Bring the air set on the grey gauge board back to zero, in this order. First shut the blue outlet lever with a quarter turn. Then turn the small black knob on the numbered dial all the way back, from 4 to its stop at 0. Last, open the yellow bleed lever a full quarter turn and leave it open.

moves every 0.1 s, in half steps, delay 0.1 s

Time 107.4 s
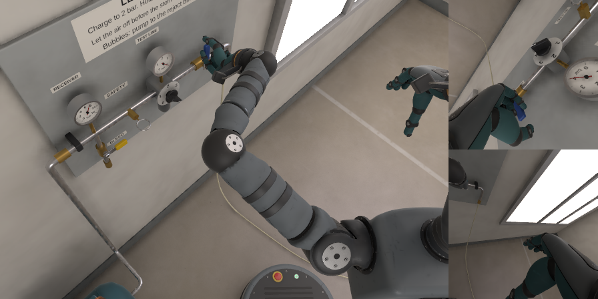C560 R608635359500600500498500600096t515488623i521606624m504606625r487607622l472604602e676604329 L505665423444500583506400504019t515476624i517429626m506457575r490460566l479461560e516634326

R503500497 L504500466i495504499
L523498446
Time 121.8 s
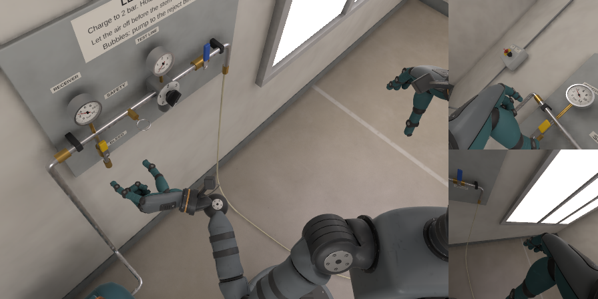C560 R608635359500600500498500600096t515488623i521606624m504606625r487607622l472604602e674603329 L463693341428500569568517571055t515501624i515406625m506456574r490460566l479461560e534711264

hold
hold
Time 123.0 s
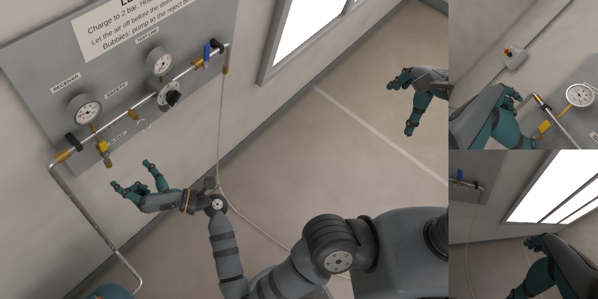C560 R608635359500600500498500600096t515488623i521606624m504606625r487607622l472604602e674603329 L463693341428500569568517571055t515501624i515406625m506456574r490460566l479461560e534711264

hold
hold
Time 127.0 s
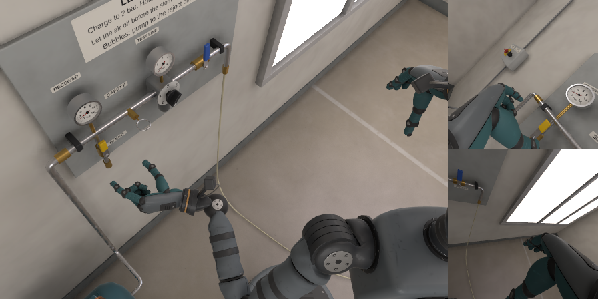C560 R608635359500600500498500600096t515488623i521606624m504606625r487607622l472604602e674603329 L463693341428500569568517571055t515501624i515406625m506456574r490460566l479461560e534711264

hold
hold
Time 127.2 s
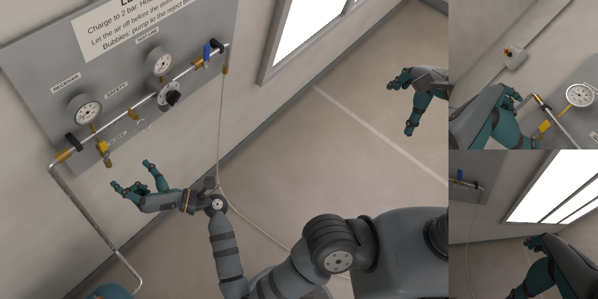C560 R608635359500600500498500600096t515488623i521606624m504606625r487607622l472604602e674603329 L463693341428500569568517571055t515501624i515406625m506456574r490460566l479461560e534711264

hold
hold
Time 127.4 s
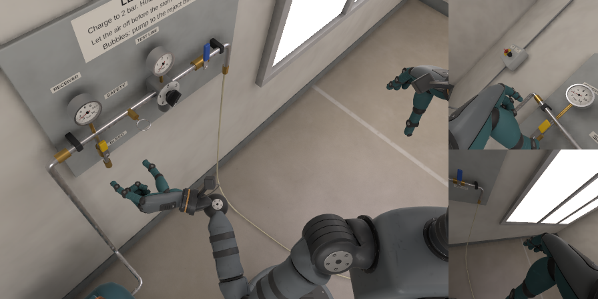C560 R608635359500600500498500600096t515488623i521606624m504606625r487607622l472604602e674603329 L463693341428500569568517571055t515501624i515406625m506456574r490460566l479461560e534711264

hold
hold
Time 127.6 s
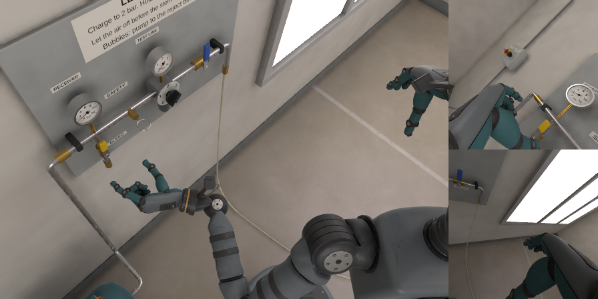C560 R608635359500600500498500600096t515488623i521606624m504606625r487607622l472604602e674603329 L463693341428500569568517571055t515501624i515406625m506456574r490460566l479461560e534711264

hold
hold
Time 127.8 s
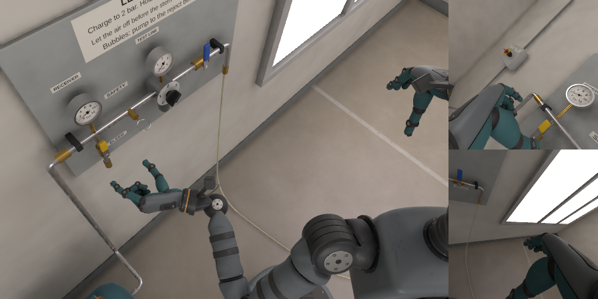C560 R608635359500600500498500600096t515488623i521606624m504606625r487607622l472604602e674603329 L463693341428500569568517571055t515501624i515406625m506456574r490460566l479461560e534711264

hold
hold
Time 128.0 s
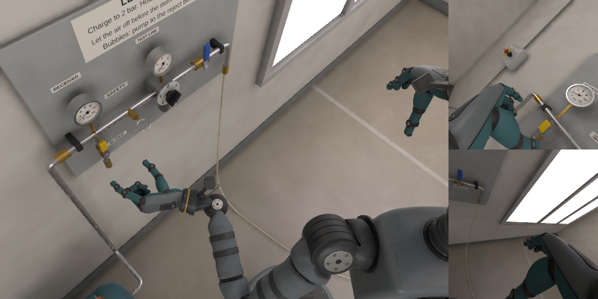C560 R608635359500600500498500600096t515488623i521606624m504606625r487607622l472604602e674603329 L463693341428500569568517571055t515501624i515406625m506456574r490460566l479461560e534711264

hold
hold
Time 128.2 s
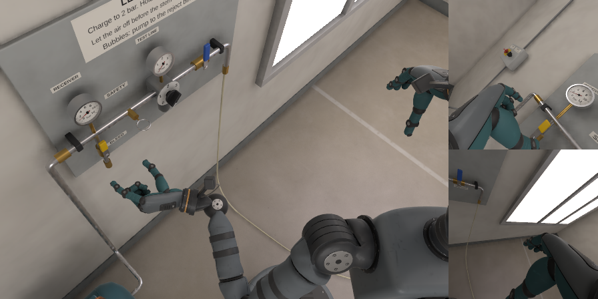C560 R608635359500600500498500600096t515488623i521606624m504606625r487607622l472604602e674603329 L463693341428500569568517571055t515501624i515406625m506456574r490460566l479461560e534711264

hold
hold
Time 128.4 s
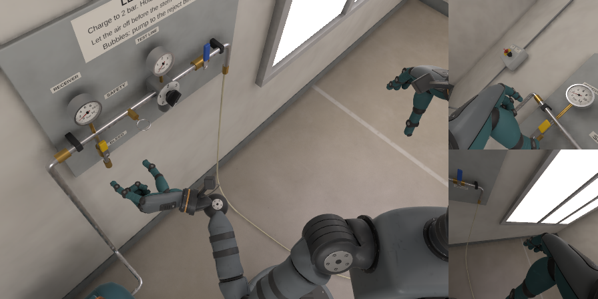C560 R608635359500600500498500600096t515488623i521606624m504606625r487607622l472604602e674603329 L463693341428500569568517571055t515501624i515406625m506456574r490460566l479461560e534711264

hold
hold
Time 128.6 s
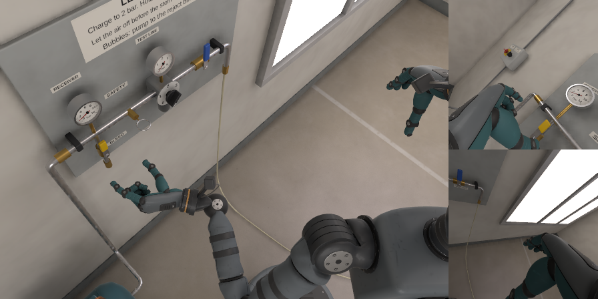C560 R608635359500600500498500600096t515488623i521606624m504606625r487607622l472604602e674603329 L463693341428500569568517571055t515501624i515406625m506456574r490460566l479461560e534711264

hold
hold
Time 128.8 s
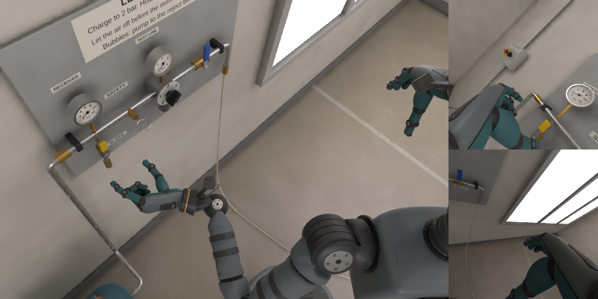C560 R608635359500600500498500600096t515488623i521606624m504606625r487607622l472604602e674603329 L463693341428500569568517571055t515501624i515406625m506456574r490460566l479461560e534711264

hold
hold
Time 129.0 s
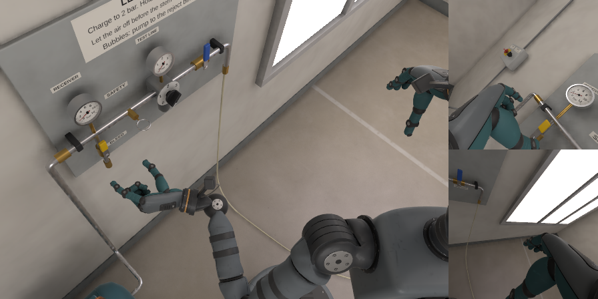C560 R608635359500600500498500600096t515488623i521606624m504606625r487607622l472604602e674603329 L463693341428500569568517571055t515501624i515406625m506456574r490460566l479461560e534711264

hold
hold
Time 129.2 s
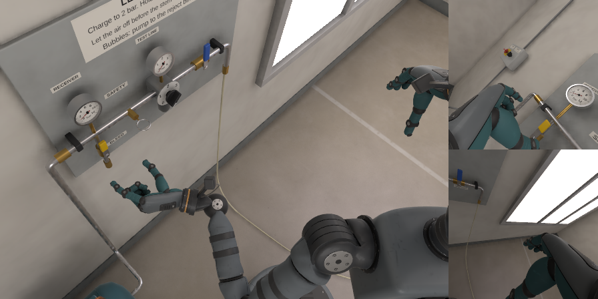C560 R608635359500600500498500600096t515488623i521606624m504606625r487607622l472604602e674603329 L463693341428500569568517571055t515501624i515406625m506456574r490460566l479461560e534711264

hold
hold
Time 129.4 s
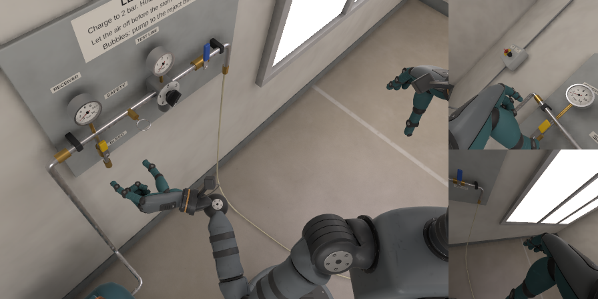C560 R608635359500600500498500600096t515488623i521606624m504606625r487607622l472604602e674603329 L463693341428500569568517571055t515501624i515406625m506456574r490460566l479461560e534711264

hold
hold
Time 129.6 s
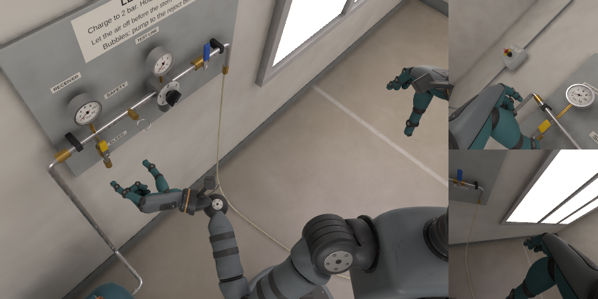C560 R608635359500600500498500600096t515488623i521606624m504606625r487607622l472604602e674603329 L463693341428500569568517571055t515501624i515406625m506456574r490460566l479461560e534711264

hold
hold
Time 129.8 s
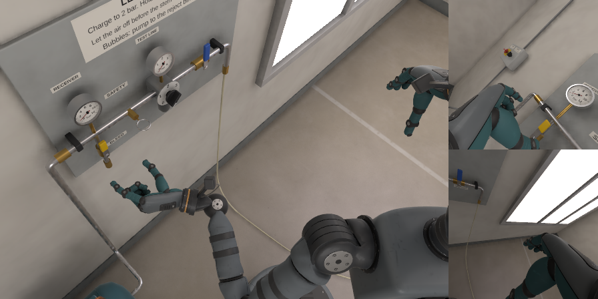C560 R608635359500600500498500600096t515488623i521606624m504606625r487607622l472604602e674603329 L463693341428500569568517571055t515501624i515406625m506456574r490460566l479461560e534711264

hold
hold
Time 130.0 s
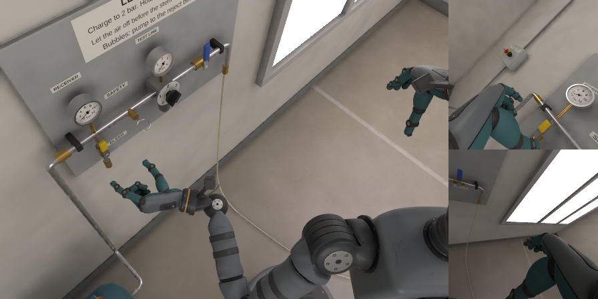C560 R608635359500600500498500600096t515488623i521606624m504606625r487607622l472604602e674603329 L463693341428500569568517571055t515501624i515406625m506456574r490460566l479461560e534711264

hold
hold
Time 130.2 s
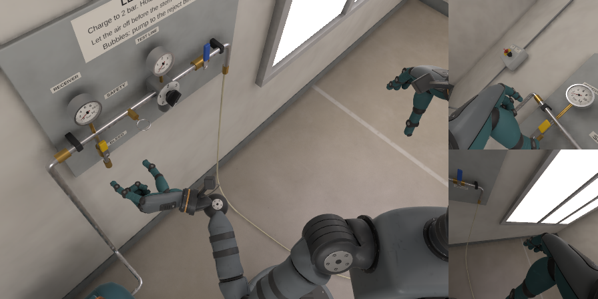C560 R608635359500600500498500600096t515488623i521606624m504606625r487607622l472604602e674603329 L463693341428500569568517571055t515501624i515406625m506456574r490460566l479461560e534711264

hold
hold
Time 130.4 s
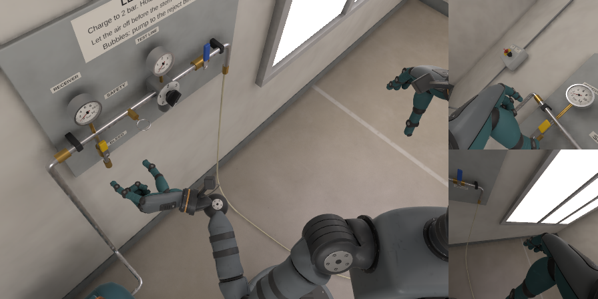C560 R608635359500600500498500600096t515488623i521606624m504606625r487607622l472604602e674603329 L463693341428500569568517571055t515501624i515406625m506456574r490460566l479461560e534711264

hold
hold
